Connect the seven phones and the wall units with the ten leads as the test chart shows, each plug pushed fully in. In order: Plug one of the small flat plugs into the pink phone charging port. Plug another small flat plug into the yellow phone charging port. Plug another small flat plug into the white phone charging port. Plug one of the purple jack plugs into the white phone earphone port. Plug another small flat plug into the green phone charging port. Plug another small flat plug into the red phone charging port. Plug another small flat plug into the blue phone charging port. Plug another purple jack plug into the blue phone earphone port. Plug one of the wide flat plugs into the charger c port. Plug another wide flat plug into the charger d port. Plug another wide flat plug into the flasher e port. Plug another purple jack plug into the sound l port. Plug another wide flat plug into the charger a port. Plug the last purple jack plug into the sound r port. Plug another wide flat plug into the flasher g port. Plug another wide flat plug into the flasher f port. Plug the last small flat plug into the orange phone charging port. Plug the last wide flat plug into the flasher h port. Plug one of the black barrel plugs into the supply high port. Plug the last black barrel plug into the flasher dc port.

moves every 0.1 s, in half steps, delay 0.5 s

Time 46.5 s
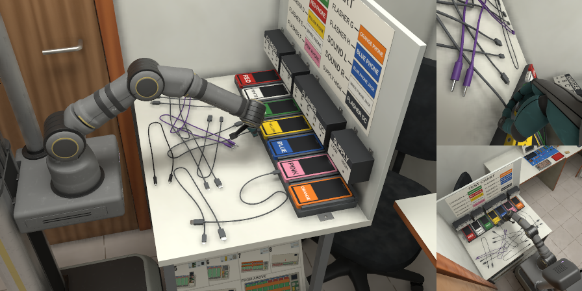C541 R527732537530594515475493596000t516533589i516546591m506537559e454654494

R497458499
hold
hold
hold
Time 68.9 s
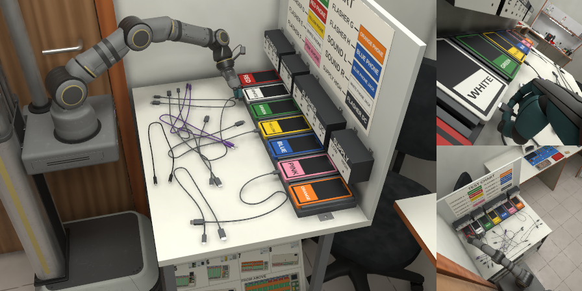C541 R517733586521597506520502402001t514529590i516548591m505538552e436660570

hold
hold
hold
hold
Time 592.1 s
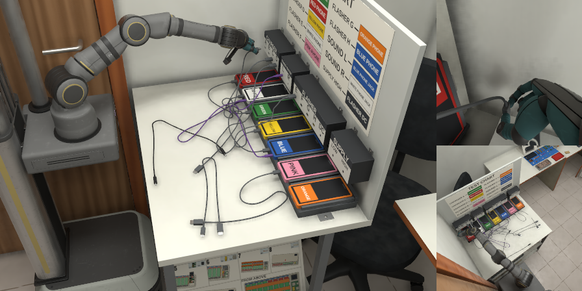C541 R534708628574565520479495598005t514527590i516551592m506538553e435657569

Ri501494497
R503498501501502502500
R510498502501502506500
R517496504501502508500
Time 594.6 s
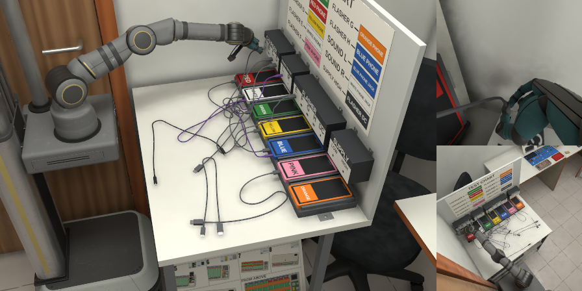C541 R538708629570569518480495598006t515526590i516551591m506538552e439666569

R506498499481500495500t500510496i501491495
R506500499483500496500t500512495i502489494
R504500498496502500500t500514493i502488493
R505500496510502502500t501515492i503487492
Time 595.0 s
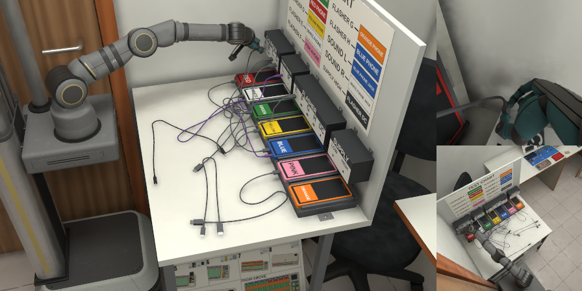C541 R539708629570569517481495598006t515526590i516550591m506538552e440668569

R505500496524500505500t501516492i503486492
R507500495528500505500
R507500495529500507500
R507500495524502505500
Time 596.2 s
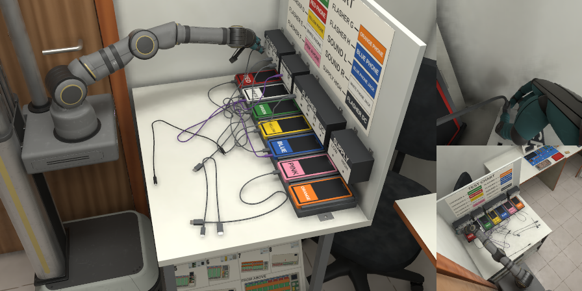C541 R539707630570568523481487597006t516526590i515551591m506538553e441668568

R507502495
Rt500520489i504482488
R508504494499502498500i504481487
R511504495500502496500t500522488i504480487
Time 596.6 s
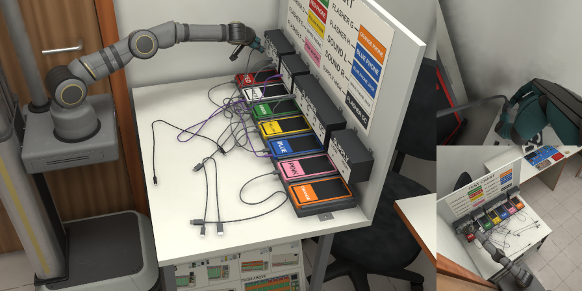C541 R539707630571568518480495598006t516526590i515551591m506538553e440669568

R514502496
R514504496502502495500
R514502496
R514504498502500495500
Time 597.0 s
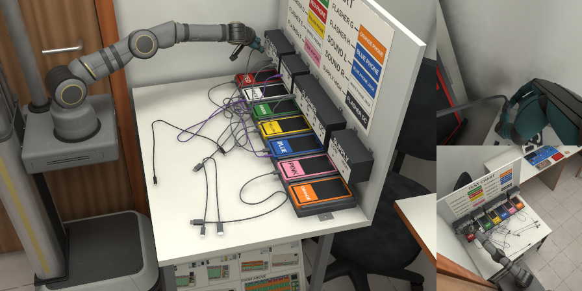C541 R539707630571568518480495598006t516526590i515551591m506538553e440669568

R514504498500500496500
hold
hold
R507502497500502500500
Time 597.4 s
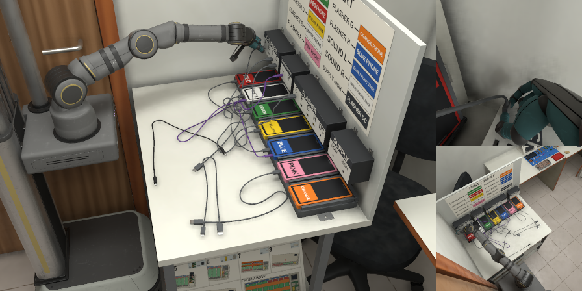C541 R540707630573566518480495598005t516527590i516551591m506538553e440669569

hold
hold
R506500498t501516491i503484490
R502498499t500506497i501494497
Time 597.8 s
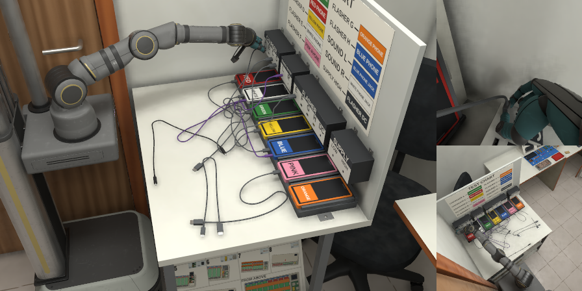C541 R541707630575564519480495598005t515527590i516551591m506538553e441669568

Rt500499500i501500500
Rt500499500i501501500
R494500496t500498500i500503500
R484502494t499497500i499503500
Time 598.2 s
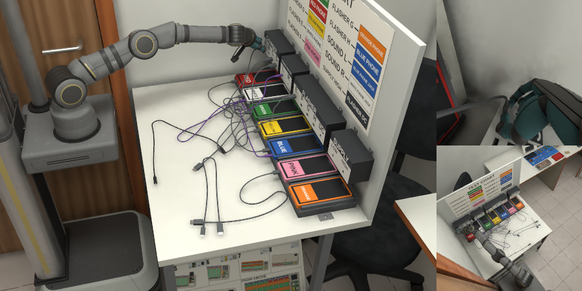C541 R541707630575564518480495598005t515527590i516551591m506538553e440669569

R473504492t499496500i499504500
R468500492i499504500m500499502
R473484494t499499500m500499505
R484468494m500498506
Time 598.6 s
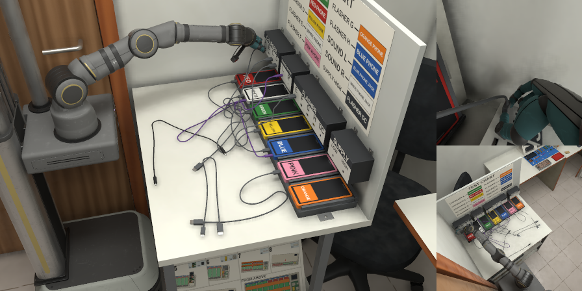C541 R541707630575564518481495598007t516526590i516551591m506538553e440668569

R494470496i499500500m500499506
R497482497m500500505
hold
hold
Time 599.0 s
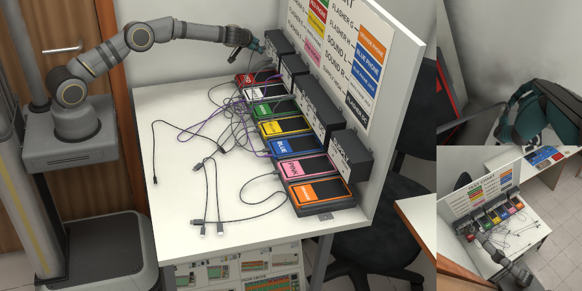C541 R538707629575564518481495598013t515522590i515556591m506538553e437662569

hold
R487488495
R474480490499500503500
R462476477497506512500
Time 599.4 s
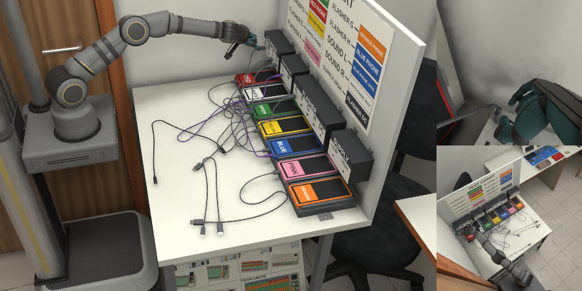C541 R535703629575564518481495598012t514522590i514557591m506536561e435657569

R455484461495512524500
R441490434494518537500
R427494405493522544500
R418498385493524549500
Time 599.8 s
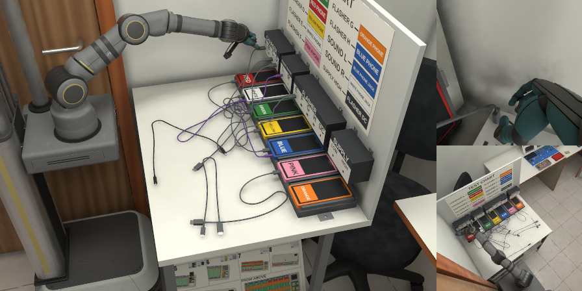C541 R534702628575564518481495598013t514522590i514557591m506537562e434656569

R417502377494522546500
R418506374497522543500
R420510373498520542500
R421512371500518541500
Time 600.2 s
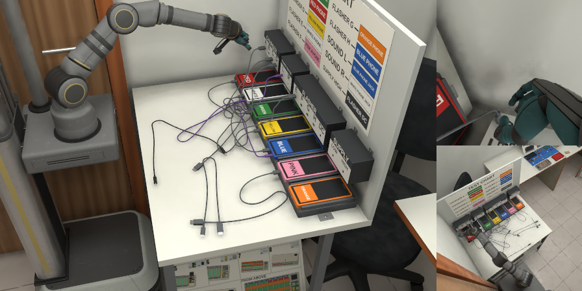C541 R523700618563577510490495599013t514522590i514557591m506537562e425644568

R422516370500518539500
R422520370501518539500
R422522370501518539500
R425526371504518540500
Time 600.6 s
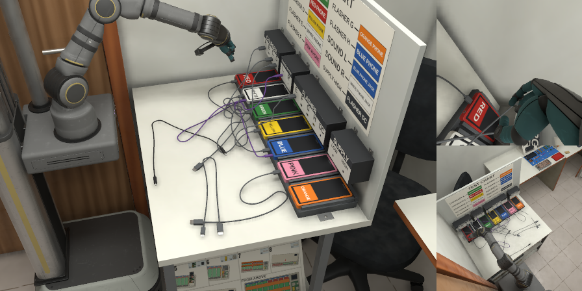C541 R510701600545589502503496600013t514522590i514557591m506537562e418636563

R427530370505520541500
R430538371507520543500
R430544371507520543500
R432558377508518538500
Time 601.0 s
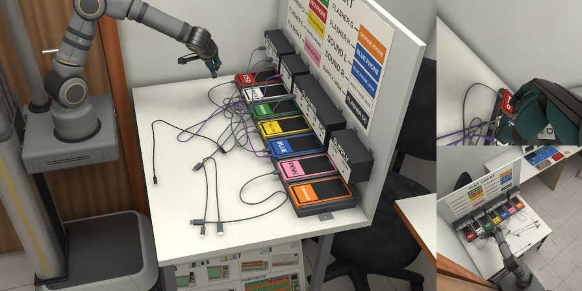C541 R495704578524597499515497599013t514522590i514557591m506537562e412629555

R436568386506514530500
R452572414504510520500
R469568444
R486546473
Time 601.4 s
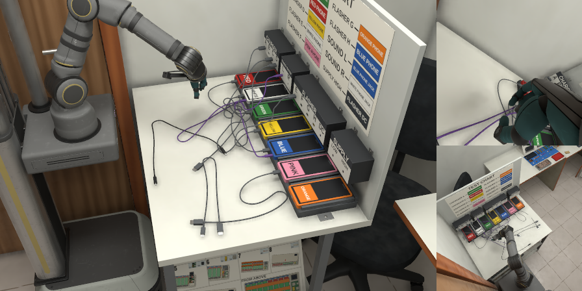C541 R482710556501600502527498596013t514522590i514557591m506537562e411627548

hold
hold
hold
R500500500
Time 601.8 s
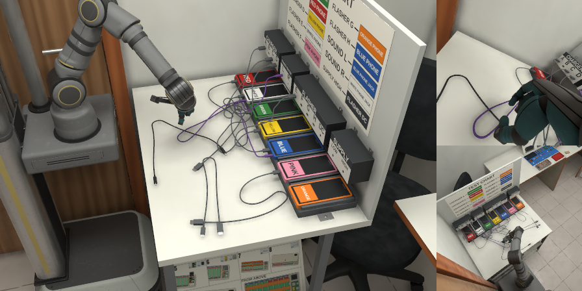C541 R470723537484599507535499594013t514522590i514557591m506537562e420631545

Ri502497501
hold
Ri502497501
Ri502496501
hold
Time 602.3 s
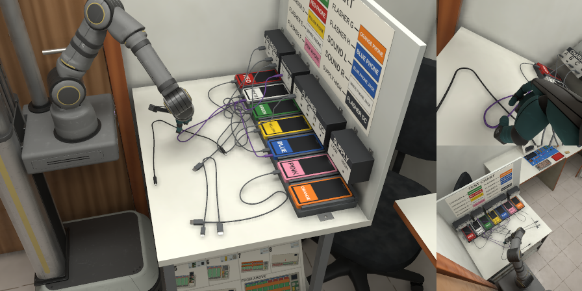C541 R470725536484599506535500594013t514522590i514557591m506537562e422632545

Ri501496501
Ri501496501
Ri500496501
Ri500496501
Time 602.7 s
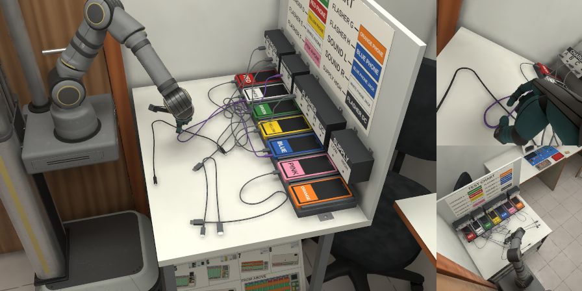C541 R470726536484599506535500594011t514522590i516554593m506537562e422632545

Ri500496500
Ri500496500
Ri500496500
Ri499496500
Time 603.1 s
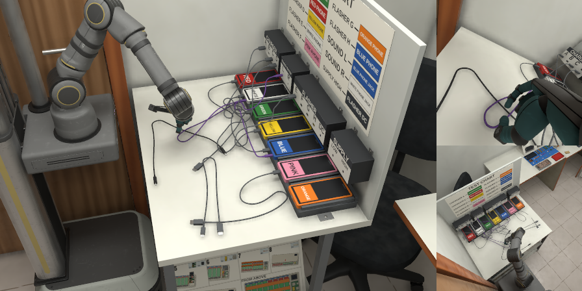C541 R470726536484599506535500594008t514522590i518548594m506537562e422632545

Ri499496500
Ri499496500
Ri500497500
Ri500499501
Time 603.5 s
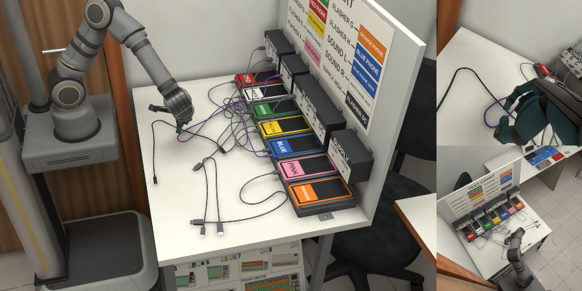C541 R470726536484599506535500594006t514522590i518544595m506537562e422632545

R503500501
Ri500501502
hold
R500500500i500501502
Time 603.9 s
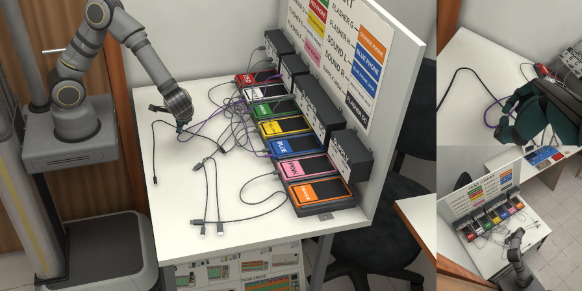C541 R470726536484599506535500594003t514522590i517539595m506537562e422632545

Ri500502502
Ri500502502
R502506499i500502502
R501516497i500502502
R501526497i500502502
R501530497i500502502
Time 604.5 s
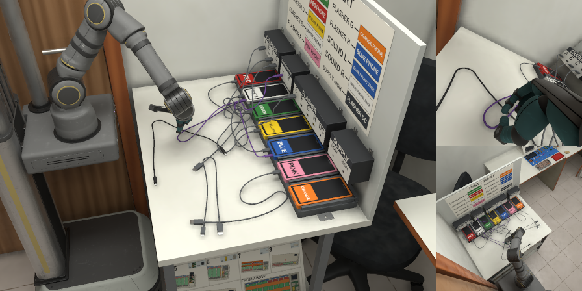C541 R470726536484599506535500594004t514522590i517540598m506537562e422633545

R502530499i500502502
R502528499i500502502
R500528500i500503502
R500528500i501503502
R498524494i501503502
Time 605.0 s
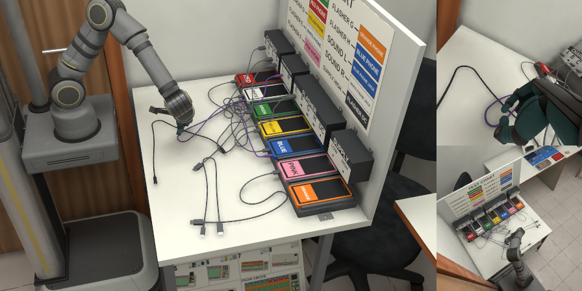C541 R470728536484598506535500594006t514522590i517543601m506537562e424634545

R494514487i500503501
R490506482
R486502478
R485504476i500499500
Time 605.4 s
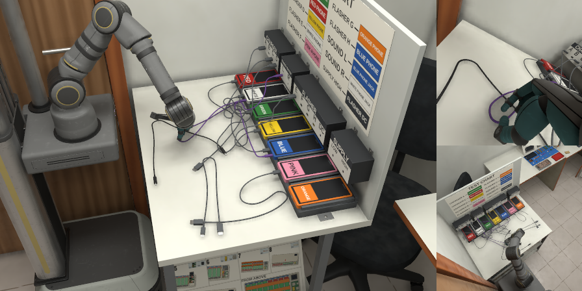C541 R470734536484598506535500594008t514522590i517547604m506537562e427637545

R487504475
R487504475
R487504475
R486504473
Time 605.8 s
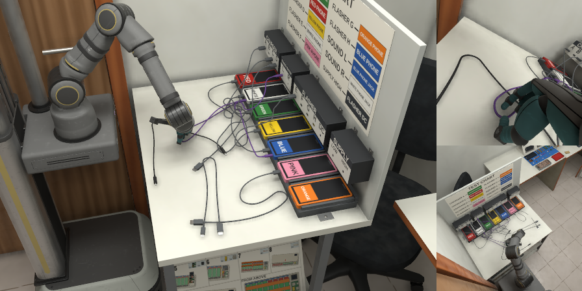C541 R469736534484599506535500594010t514522590i518551606m506537562e428637545

R487504469
R488504466
R489504464
R488506462
